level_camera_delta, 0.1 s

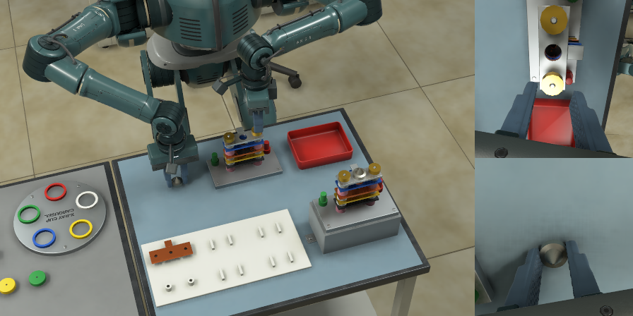R -193 1436 1244, 0 100 0, -96 0 -28, 27. L 5 1301 1302, 2 100 0, -7 0 100, 36. Base. Camera 1454, -2 74 67, 100 3 0

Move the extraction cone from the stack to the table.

R500501500500500500512 L500499500500500500500 B500500500
